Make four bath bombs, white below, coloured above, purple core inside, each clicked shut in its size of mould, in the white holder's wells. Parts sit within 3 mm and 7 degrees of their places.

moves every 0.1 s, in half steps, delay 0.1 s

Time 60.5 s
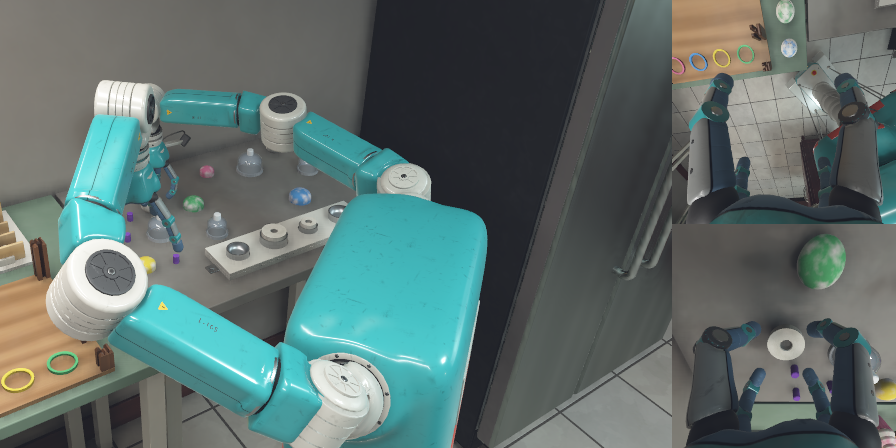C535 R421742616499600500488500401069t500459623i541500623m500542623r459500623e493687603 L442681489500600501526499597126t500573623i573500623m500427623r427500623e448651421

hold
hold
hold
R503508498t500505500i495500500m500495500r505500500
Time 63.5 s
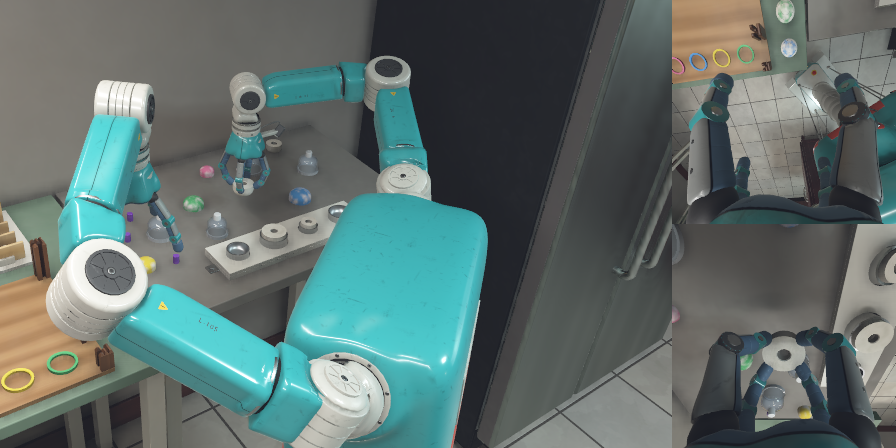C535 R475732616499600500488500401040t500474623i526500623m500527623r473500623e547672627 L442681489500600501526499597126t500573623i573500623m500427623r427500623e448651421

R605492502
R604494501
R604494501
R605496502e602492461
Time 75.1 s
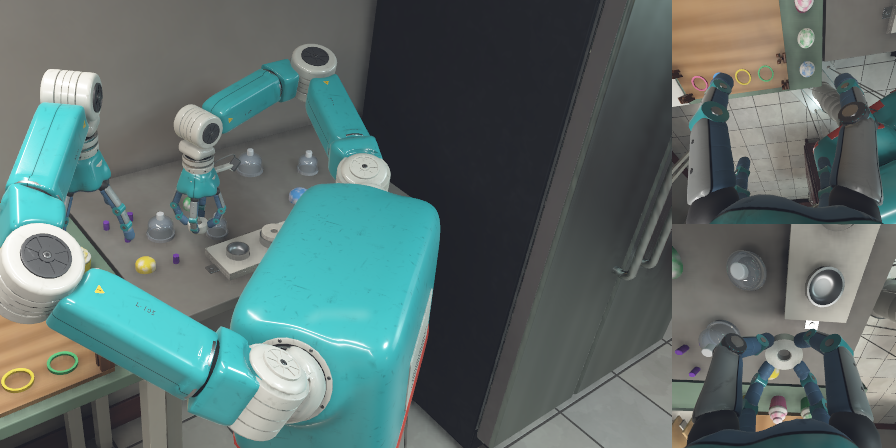C535 R454732576499600500494500400035t500476623i524500623m500525623r475500623e505670626 L423681495500600501526499597126t500573623i573500623m500427623r427500623e429651426

B467500476
B466500475
B476499478
hold
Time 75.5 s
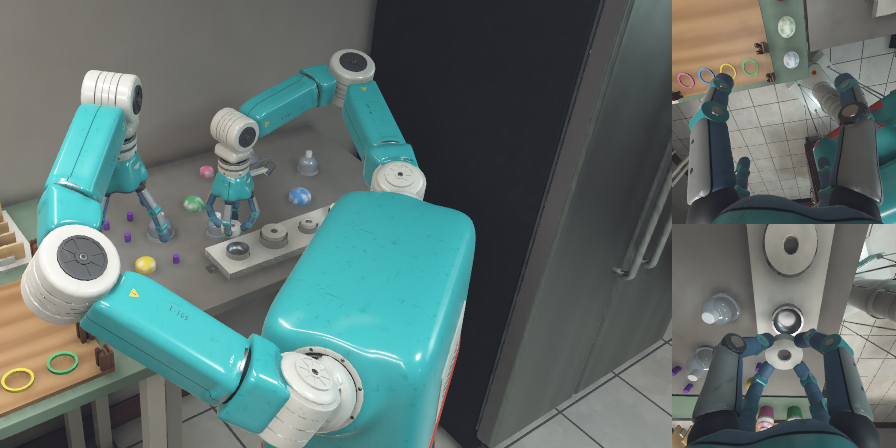C535 R472731575498600500489500401035t500476623i524500623m500525623r475500623e523670623 L437680495500600501531499595126t500573623i573500623m500427623r427500623e438651427

hold
hold
hold
hold
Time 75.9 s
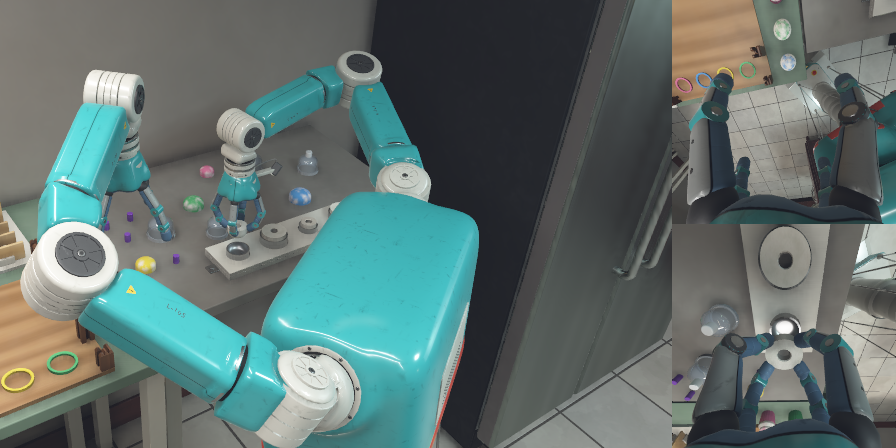C535 R474732576499600500487500401035t500476623i524500623m500525623r475500623e529670623 L437681497501600501533499594126t500573623i573500623m500427623r427500623e439651429

hold
hold
hold
hold
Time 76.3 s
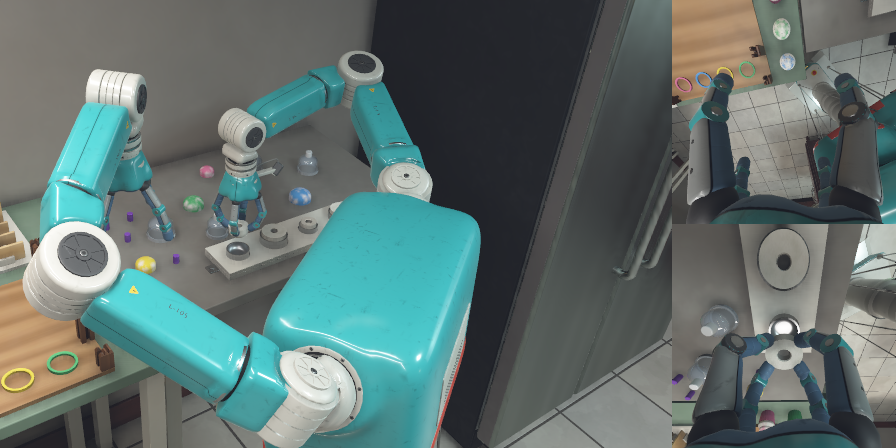C535 R474732576499600500487500401035t500476623i524500623m500525623r475500623e529670623 L437681497500600501533499594126t500573623i573500623m500427623r427500623e439651429

R502520499 B500500500
R500544500
R503546501502500499500
R503534501
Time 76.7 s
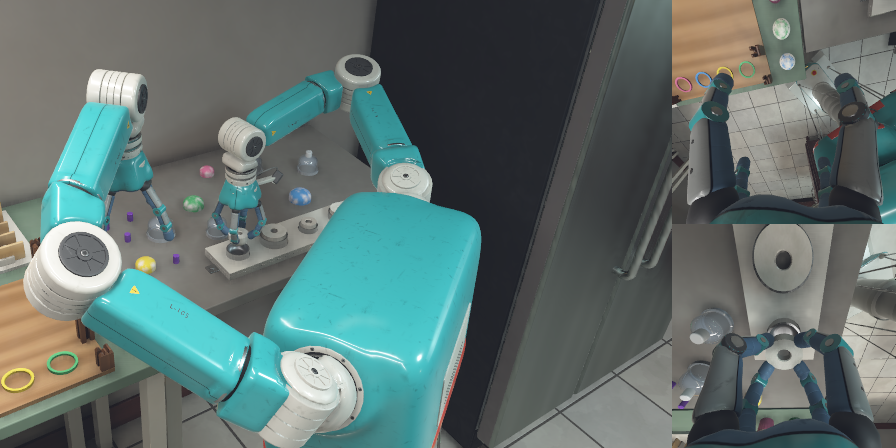C535 R474738576499600500487500401035t500476623i524500623m500525623r475500623e528672623 L437681497500600501533499594126t500573623i573500623m500427623r427500623e439651429

R502524499501500502500
R502518499
R502510499
R502504499
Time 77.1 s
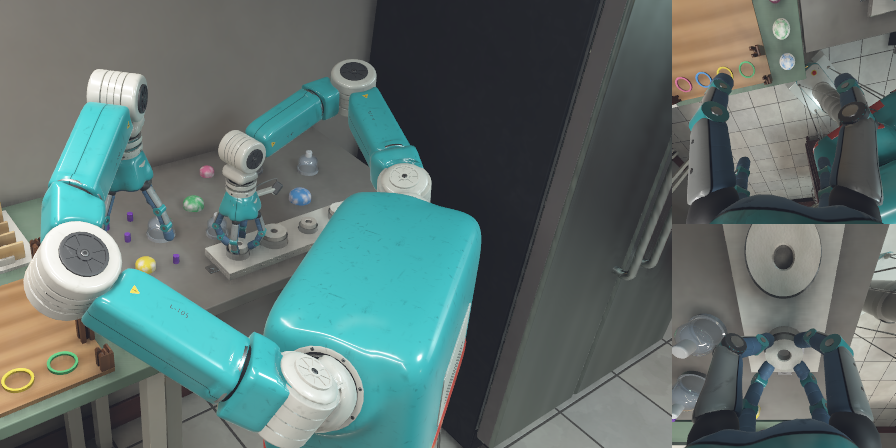C535 R474744576499600501487501401035t500476623i524500623m500525623r475500623e527675623 L438681497500600501533499594126t500573623i573500623m500427623r427500623e439651429

hold
Rt500513494i484499494m501482493
R500498500
hold
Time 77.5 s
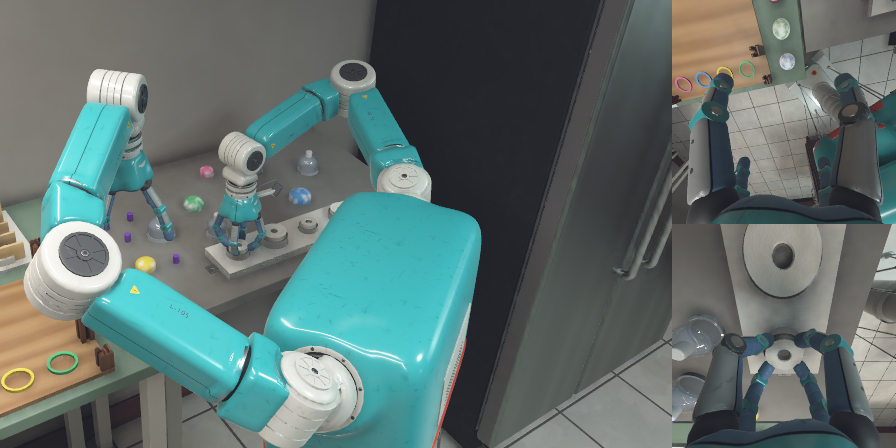C535 R474744576499600501487501401035t500476623i524500623m500525623r475500623e527675623 L438681497500600501533499594126t500573623i573500623m500427623r427500623e439651429

Rt500510496i488500496m501486495r512500495
Rt500503499i496500499m500495499r504500499
R503496501t500499500i501500500m500501500r499500500
Rt500498500i502500500m500502500r498500500
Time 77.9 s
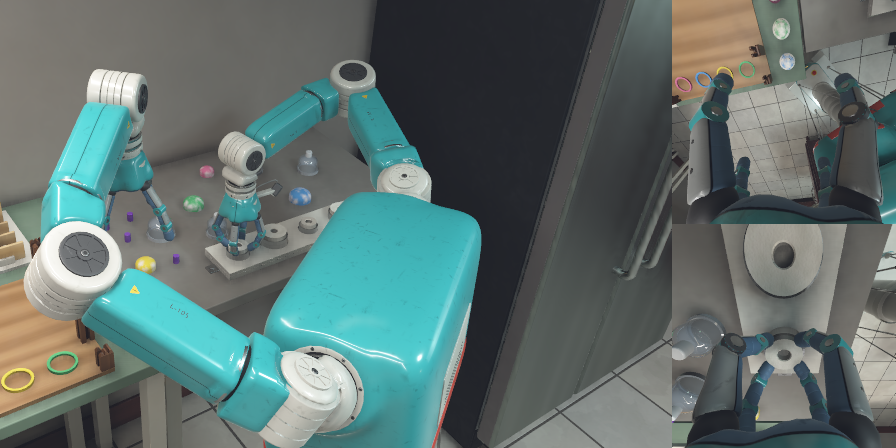C535 R474744576499600501487501401036t500476623i524500623m500525623r475500623e527675623 L438681497500600501533499594126t500573623i573500623m500427623r427500623e439651429

R502494499t500497500i503500500m500503500r497500500
R502486499t500496500i504500500m500504500r496500500
R499478498t500496500r496500500
R488466496500502500500i503500500r498500500
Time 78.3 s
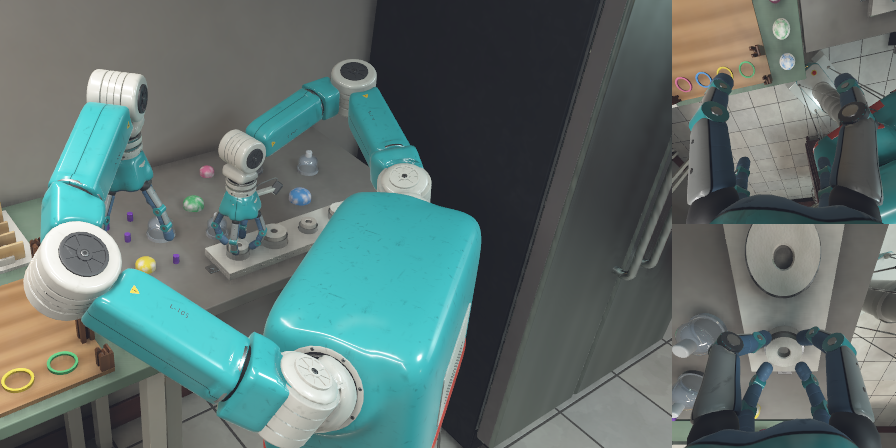C535 R474742576499600501487501401044t500472623i528500624m500529624r471500623e527675623 L437681497500600501533499594126t500573623i573500623m500427623r427500623e439651429

R471460493500504500500
R445478489500506500500
R422500484500508500500
R413516481500510500500e423514464
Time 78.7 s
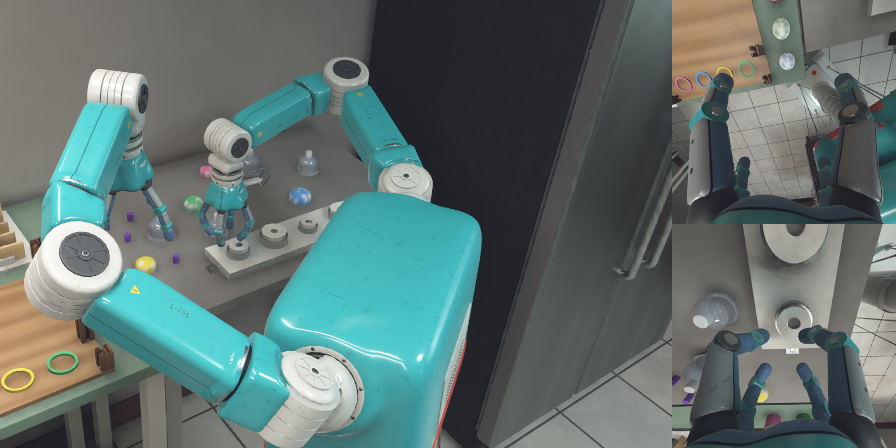C535 R465737574499600501484500401047t500470623i530500624m500530624r470500623e522673621 L438681497500600501533499594126t500573623i573500623m500427623r427500623e439651429

R416524482500510500500e431516464
R430522484501508502500e442518467
R443518487501508502500e454514471
R460510491e469510479
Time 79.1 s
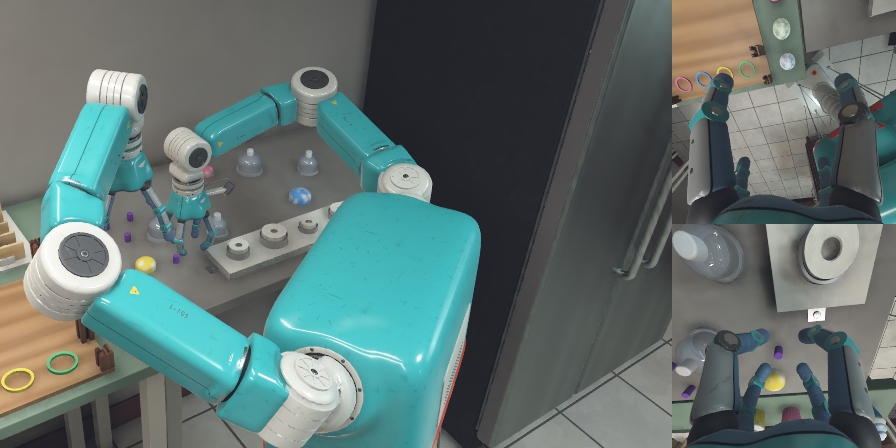C535 R448742571499600501477501403047t500470623i530500624m500530624r470500623e507677614 L437681497500600501533499594126t500573623i573500623m500427623r427500623e439651429

R477504494
R492502498500502500500
hold
hold
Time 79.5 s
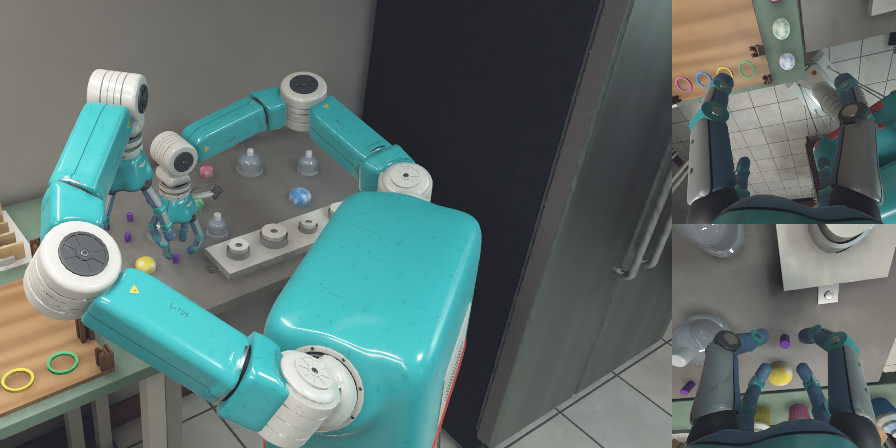C535 R443744570499600501475500403047t500470623i530500624m500530624r470500623e502678610 L438681497500600501533499594126t500573623i573500623m500427623r427500623e439651429

hold
hold
R502510499t500505500i495500500m500495500r504500500
R502522496t500506500i494500500m500494500r505500500
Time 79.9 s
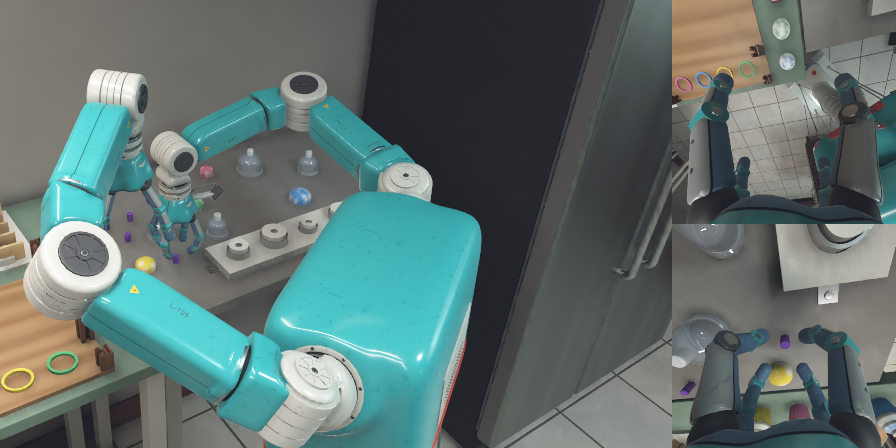C535 R443744570499600501475500403047t500470623i530500624m500530624r470500623e502678610 L437681497500600501533499594126t500573623i573500623m500427623r427500623e439651429

R502524496t500506500i494500500m500494500r505500500
R502516499499498503500t500506500i494500500m500494500r505500500
Rt500506500i494500500m500494500r505500500
R503500501500500500500t500506500i494500500m500494500r505500500
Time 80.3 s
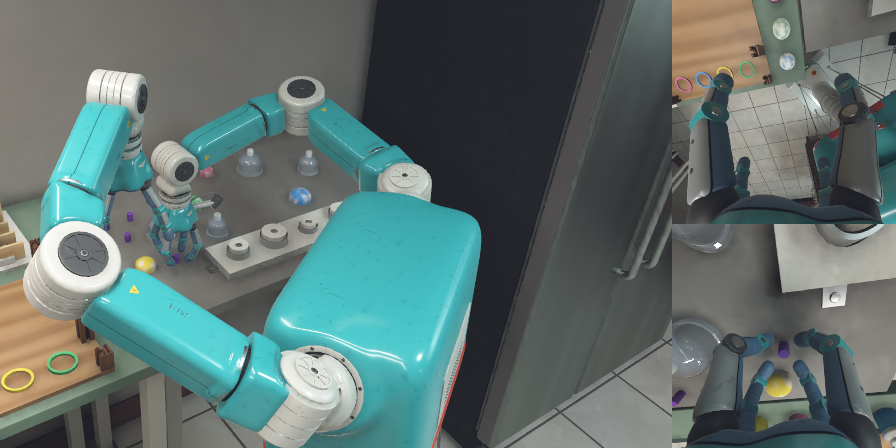C535 R443749570498600501476500403033t500478623i523500624m500524624r475500623e501681610 L437681497500600501533499594126t500573623i573500623m500427623r427500623e439651429

Rt500506500i494500500m500493500r505500500
Rt500506500i494500500m500493500r505500500
Rt500506500i494500499m500493499r505500500
Rt500506500i493500499m500493499r505500500
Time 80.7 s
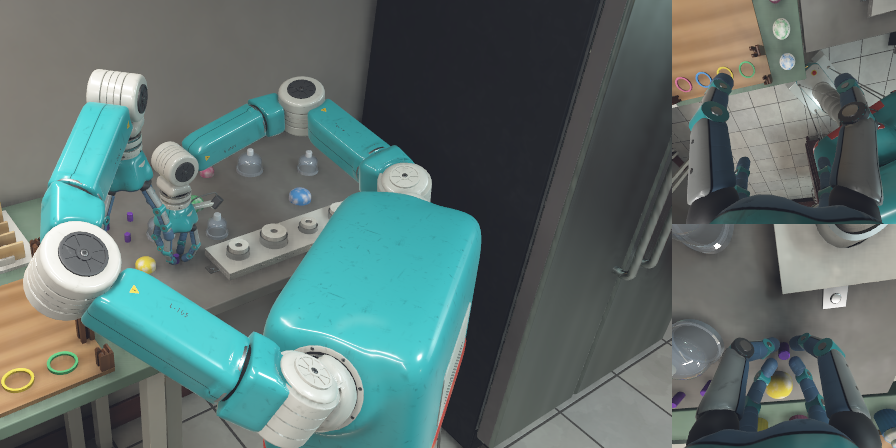C535 R443749570499600501475500403018t500485623i517500624m500516624r481500623e501681610 L437681497500600501533499594126t500573623i573500623m500427623r427500623e439651429

Rt500506500i494500500m500493500r505500500
Rt500506500i495500500m500494500r505500500
Rt500500499i495500500m500500499r506500500
Ri499500500r506500500
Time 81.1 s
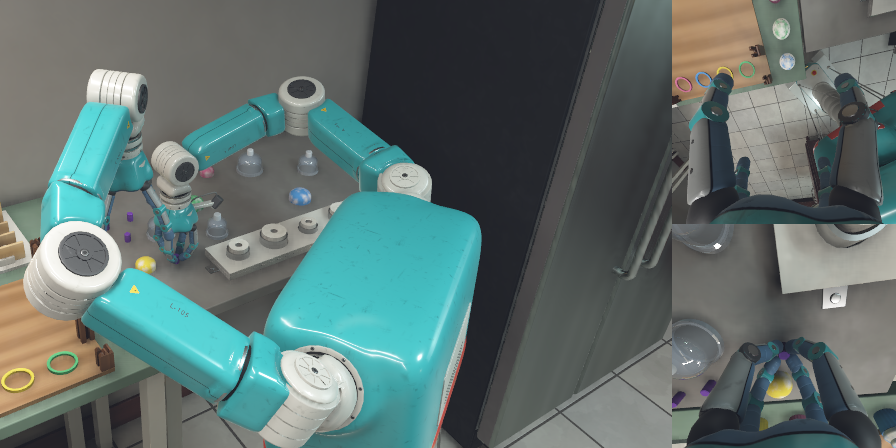C535 R443749570499600501475500403009t500489625i511500624m500512625r486500624e501681610 L438681497500600501533499594126t500573623i573500623m500427623r427500623e439651429

R500498500t500504498i497500499m500495498r502500499
R500496500t500508497i492500496m500489496r506500496
R502486499t500511496i487500493m500485494r510500494
R507474500t500511495i486500492m500484492r512500493
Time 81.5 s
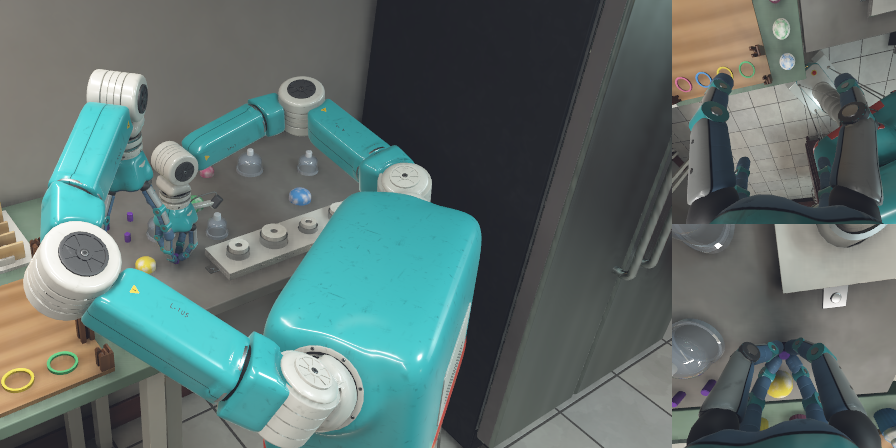C535 R443749570499600501475500403009t500490624i510500624m500512624r488500623e501681610 L437681497500600501533499594126t500573623i573500623m500427623r427500623e439651429

R526460509500498500500r511500494
R549452520500496500500
R572450529500494500500r511500494
R588456535500494500500
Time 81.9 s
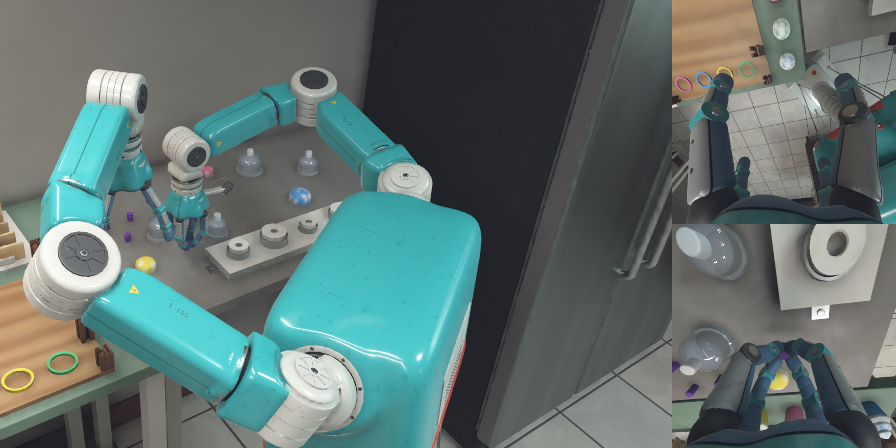C535 R450740573499600500477500403008t500490624i510500624m500512624r488500623e507677614 L437681497500600501533499594126t500573623i573500623m500427623r427500623e439651429

R596462539500494500500
R599468540500492500500t500511494i485500491m500483491r513500493
R599474540500492500500
R599480540499492498500
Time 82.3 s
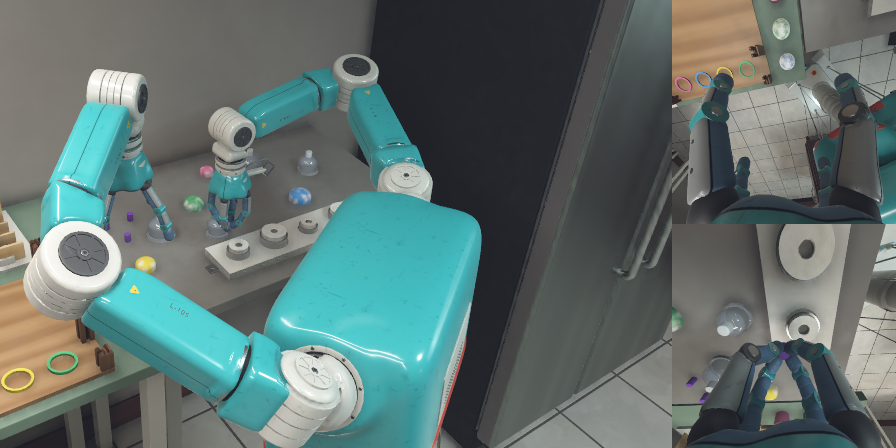C535 R471733581498600501483500402008t500490624i510500624m500511624r488500623e527672623 L438681497500600501533499594126t500573623i573500623m500427623r427500623e439651429

R591486536499492498500
R576492531
R553496522502496499500
R533500514
